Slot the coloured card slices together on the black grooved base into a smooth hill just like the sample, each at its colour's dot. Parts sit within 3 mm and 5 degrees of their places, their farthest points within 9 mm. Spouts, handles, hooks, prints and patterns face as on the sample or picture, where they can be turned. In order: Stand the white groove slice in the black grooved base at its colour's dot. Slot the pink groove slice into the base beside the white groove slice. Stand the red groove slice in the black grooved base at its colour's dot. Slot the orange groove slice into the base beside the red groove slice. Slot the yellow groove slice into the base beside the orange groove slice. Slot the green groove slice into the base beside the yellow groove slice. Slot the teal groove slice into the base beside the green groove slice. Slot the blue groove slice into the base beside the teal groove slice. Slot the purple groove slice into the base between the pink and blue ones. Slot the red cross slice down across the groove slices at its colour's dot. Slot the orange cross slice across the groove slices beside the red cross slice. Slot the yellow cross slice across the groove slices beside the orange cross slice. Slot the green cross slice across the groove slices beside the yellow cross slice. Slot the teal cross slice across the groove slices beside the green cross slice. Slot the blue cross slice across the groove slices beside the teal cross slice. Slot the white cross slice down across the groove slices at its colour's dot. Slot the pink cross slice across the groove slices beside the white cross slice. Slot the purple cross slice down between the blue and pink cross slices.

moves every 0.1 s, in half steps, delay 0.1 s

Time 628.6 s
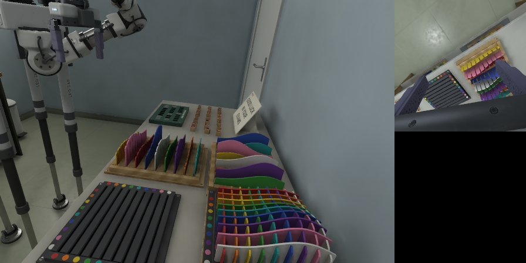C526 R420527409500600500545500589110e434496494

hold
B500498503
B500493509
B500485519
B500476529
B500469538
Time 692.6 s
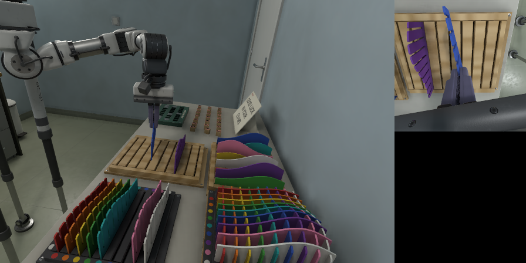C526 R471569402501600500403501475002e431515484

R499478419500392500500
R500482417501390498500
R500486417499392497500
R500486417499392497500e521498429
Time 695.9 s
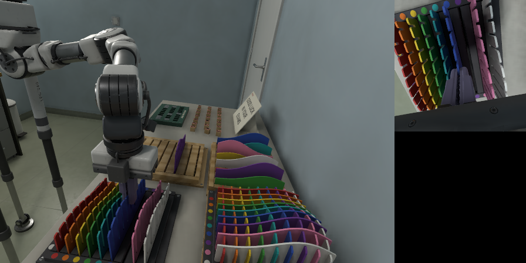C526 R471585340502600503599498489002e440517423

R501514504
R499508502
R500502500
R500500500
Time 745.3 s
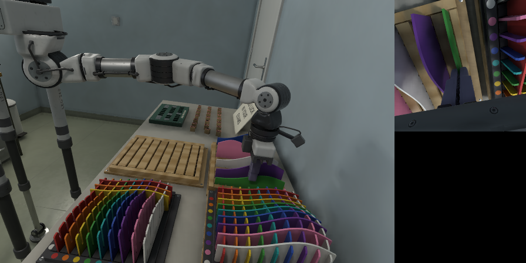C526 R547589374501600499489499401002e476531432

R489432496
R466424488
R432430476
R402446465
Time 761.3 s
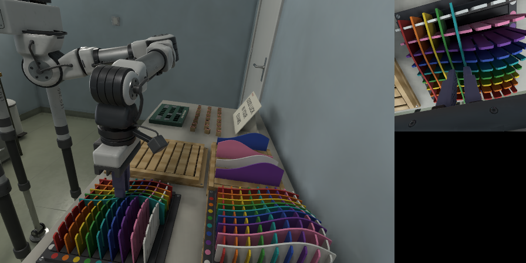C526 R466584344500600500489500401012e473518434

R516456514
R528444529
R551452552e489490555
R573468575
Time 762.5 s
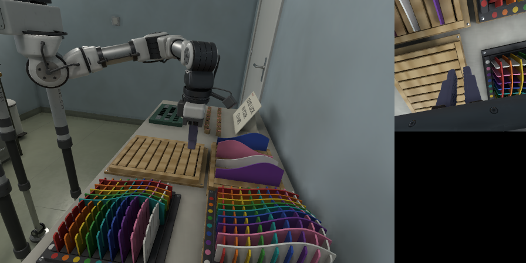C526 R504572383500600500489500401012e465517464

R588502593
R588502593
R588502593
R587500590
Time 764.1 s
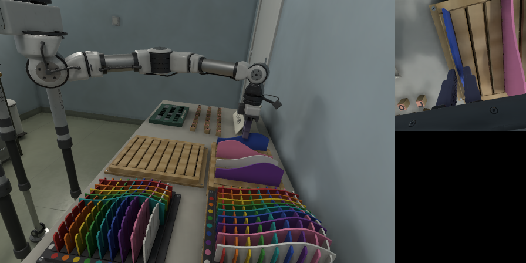C526 R553586434501600499489499401012e467530464

hold
R500500500500500500488
hold
hold
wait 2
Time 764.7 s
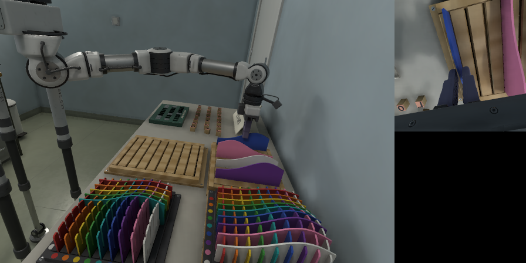C526 R553586434501600499489499401003e467530465

hold
R500492500
R500476500
R500450500
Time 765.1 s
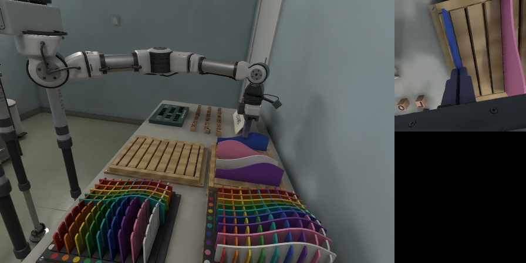C526 R553584434501600499489499401002e467529464

R500422500
R493410491
R479414476
R458432451
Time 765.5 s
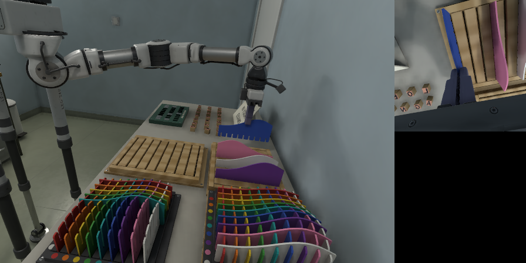C526 R552570432502600499489499401002e467524463

R434450428
R418466407e483480524
R410478400502500501500e488486517
R409484397
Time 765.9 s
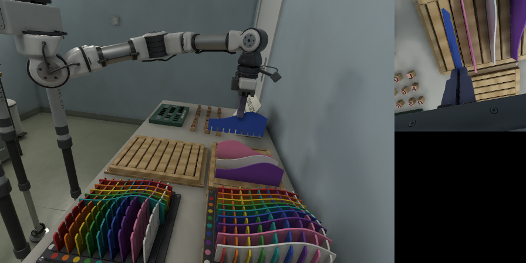C526 R539561417502600499489499401002e463517467

R409486397
R410488396
R410488396
R410488396
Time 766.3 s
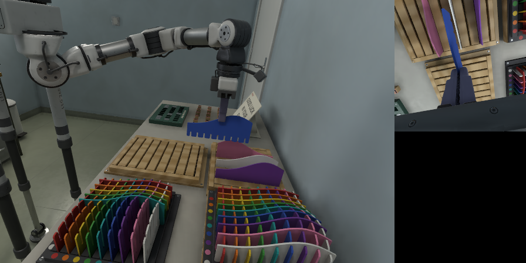C526 R520558397501600500489500401002e462514467

R410486396
R409486397
R410486396
R409488397
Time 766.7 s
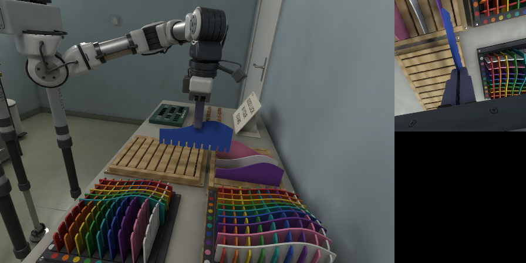C526 R502556376501600500489500401002e464509460

R409488397
R409488397
R410488396
R411494398
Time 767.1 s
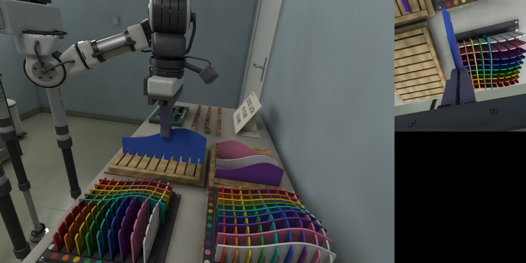C526 R484553356501600500489500401002e467505447

R414506403e516510412
R429522419e521536423
R452540445e518540445
R475542470e510526472
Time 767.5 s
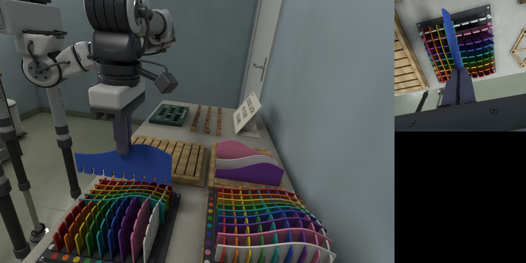C526 R467557337501600500489500401002e471508427

R490526488
R499510497
hold
hold
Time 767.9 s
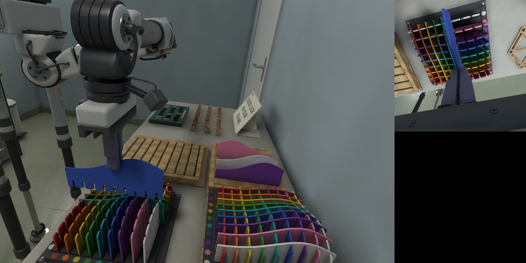C526 R466560335500600500489500401002e471509426

hold
R496514501
R496532501
R496552501
R500562500
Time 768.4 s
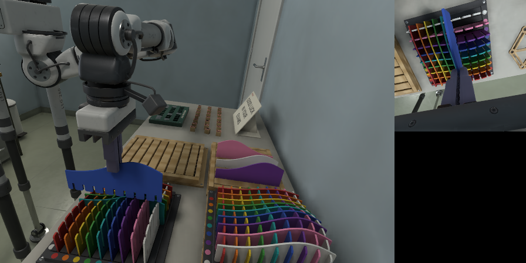C526 R465563336500600500489500401002e472510426

R500568500
R500568500
R500554500
R500538500
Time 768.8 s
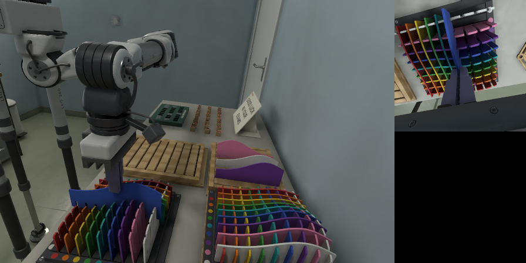C526 R465576336500600500489500401002e473516426

R500520500
R502508501
R502504501
R502506501
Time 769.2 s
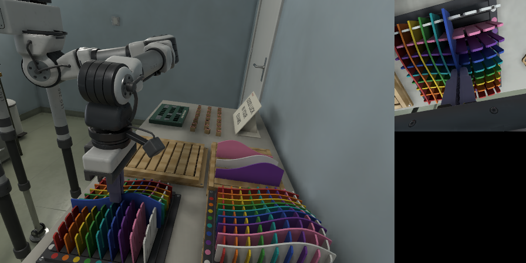C526 R466581336500600500489500401002e474518426

hold
R503504499
hold
hold
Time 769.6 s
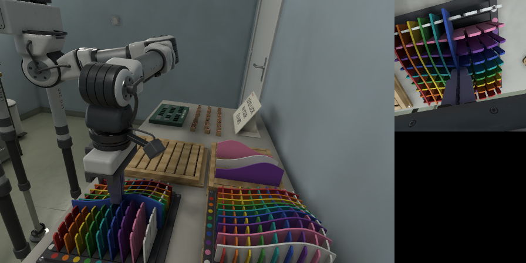C526 R466581336500600500489500401002e474518426

hold
R500500500500500500510
hold
hold
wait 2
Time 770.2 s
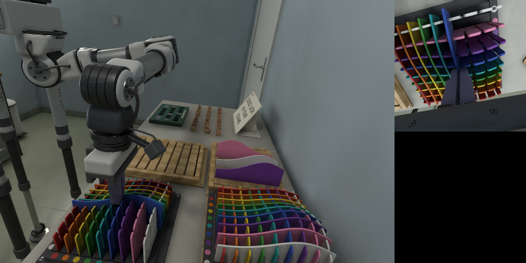C526 R466582336500600500489500401002e474519426

R500500500
R500494500
R497484501
R495476502
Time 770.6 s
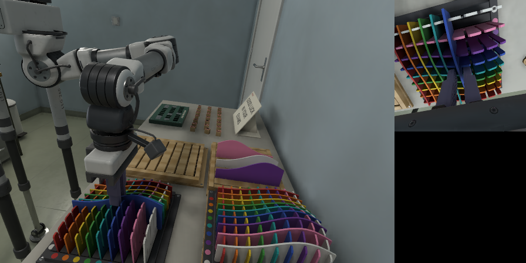C526 R466581336500600500489500401012e474518426

R494478504
R497484509
R499496515
R501508515
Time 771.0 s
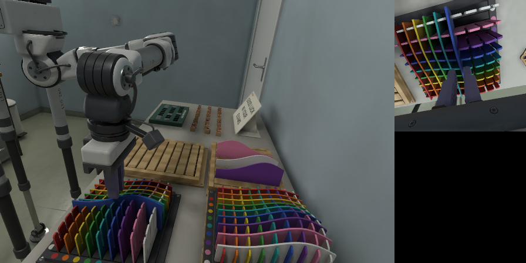C526 R465577337500600500489500401012e473516427

R502520507
R501524503
R503522499
R502516501
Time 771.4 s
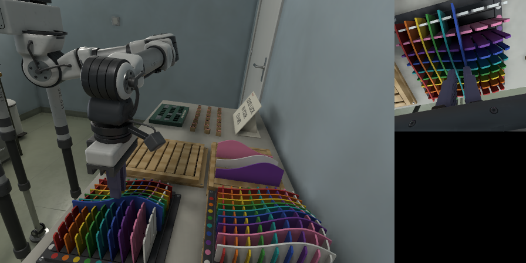C526 R465580339500600500489500401012e474517429

R503512499
R504510499
hold
hold
R504494501
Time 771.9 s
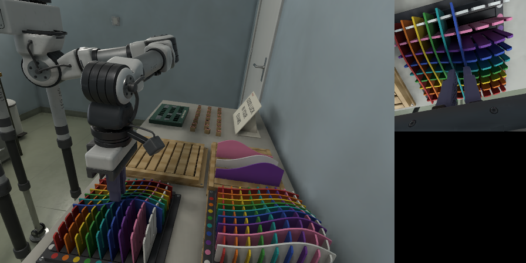C526 R465581339500600500489500401012e474518429

R508476503
R519456511
R534446523e494484528
R561456543e495492545
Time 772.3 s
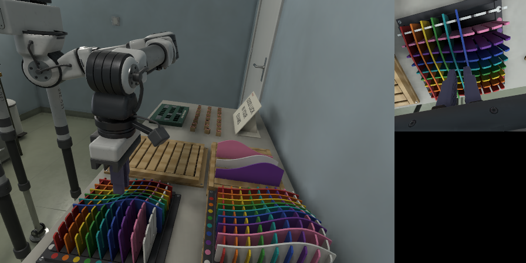C526 R468576340500600500489500401012e473516430

R587474561e494502557
R602490572
R605500574
R605504574
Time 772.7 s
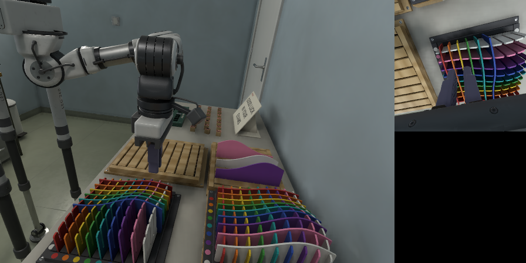C526 R485571352500600500489500401012e472516440

R605506574
R605506574
R605506574
R605506574
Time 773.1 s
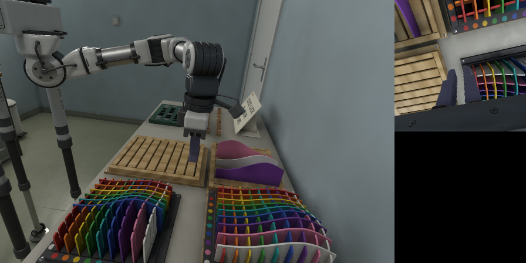C526 R509572368500600500489500401012e470519451

R605506574
R604506571
R604508571
R604512571
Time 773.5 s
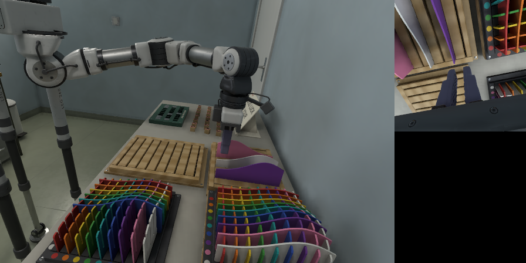C526 R527573381500600500489500401012e470521452

R600520570
R584536557
R563550544
R534556523
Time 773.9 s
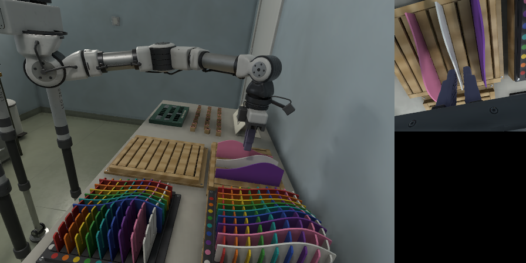C526 R546577394501600500489500401012e472525448

R514552507
R503536499
R501518498
hold
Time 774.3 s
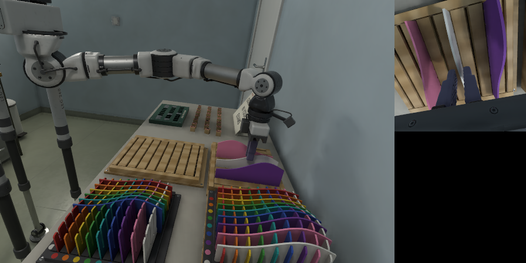C526 R549586396501600500489500401012e473530447

hold
R500500500
hold
hold
R500500500500500500488
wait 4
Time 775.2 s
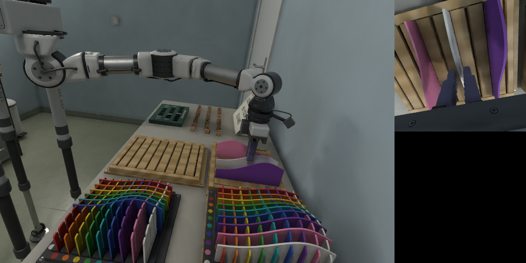C526 R549587396501600500489500401006e473530447

hold
R500492500
R500478500
R500450500
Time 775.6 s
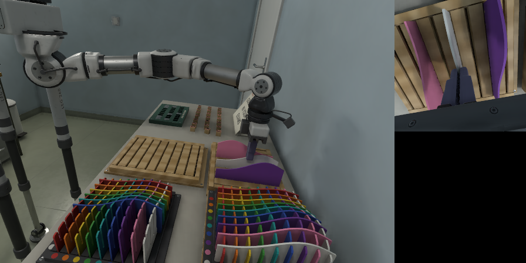C526 R549586396501600500489500401002e473530447

R500420500
R496404494
R484410486
R463428466
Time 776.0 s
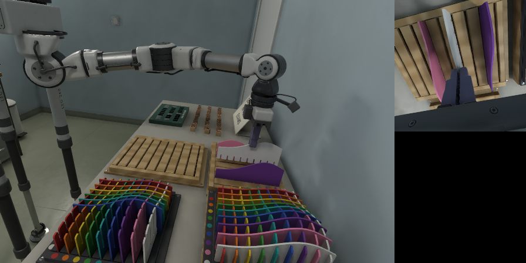C526 R549573396501600500489500401002e473523446

R437446444
R415462423
R404476413
R399486409e497488497
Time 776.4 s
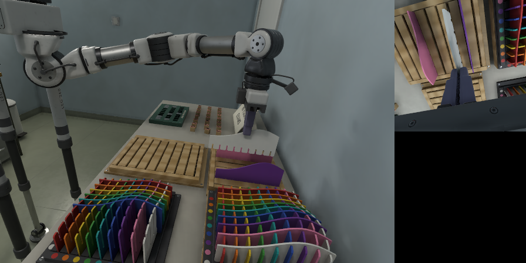C526 R535560384502600500489500401002e470515447

R399490409e500492489
R399490409e500490481
R400490407e503486469
R400490407e503486461
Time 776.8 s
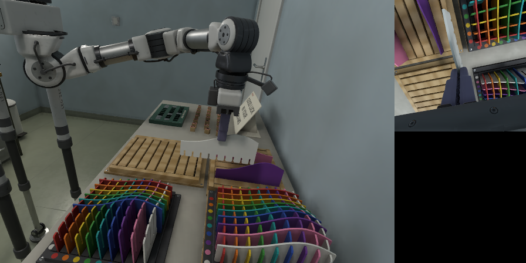C526 R517559368501600500489500401002e470513445

R399490409
R401490409
R401490409
R401490407
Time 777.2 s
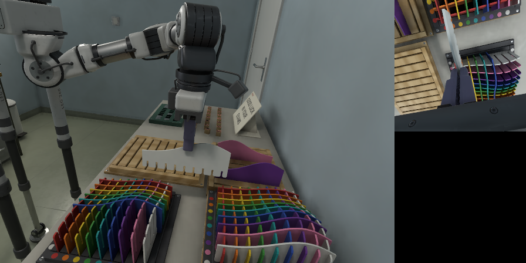C526 R494557347501600500489500401002e471509433

R399490409
R401496409
R403508414
R421524429
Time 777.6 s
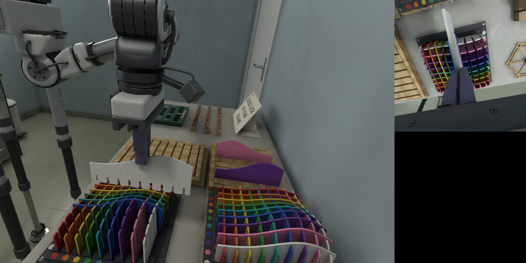C526 R477555331501600500489500401002e470507421

R445540451
R473542473
R489528490
R499512497
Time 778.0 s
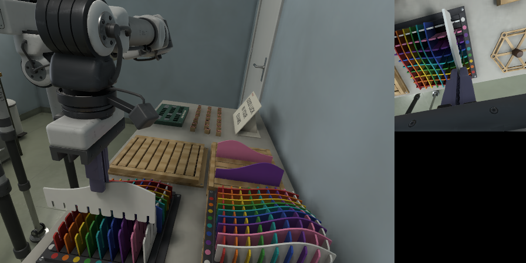C526 R465562320500600500489500401002e470509411

R500502500
hold
hold
R497512501
R497528501
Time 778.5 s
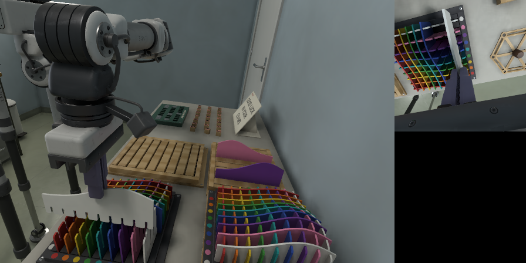C526 R464563320500600500489500401002e470510411

R498548499
R500558500
R500562500
R500560500
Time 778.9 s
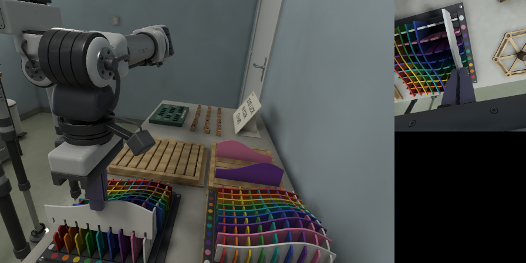C526 R464573320500600500489500401002e472514411

R500548500
R500532500
R500516500
R502506501
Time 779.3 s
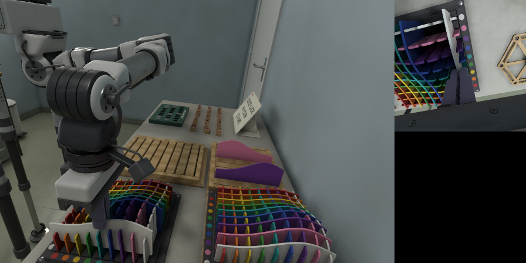C526 R464582320500600500489500401002e472518410

R502502501502500501500
R502502501
R503502499e501506498
Re502508501
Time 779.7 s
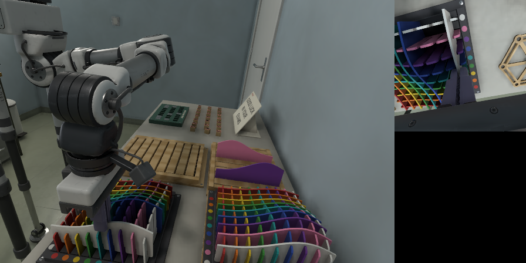C526 R464582320500600500489500401002e472518410

hold
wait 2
R502500501501500498510
hold
hold
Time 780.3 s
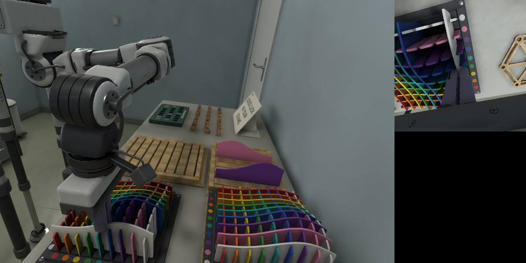C526 R465582320500600501489501401002e473519410

R502500501498500499500
hold
hold
R498500499
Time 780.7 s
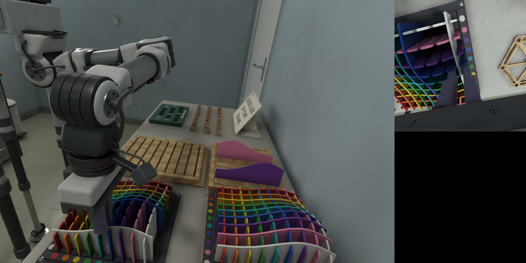C526 R465582320500600500489500401012e473519410

R497492501
R496482501
R494478498
R491482495
R493492489
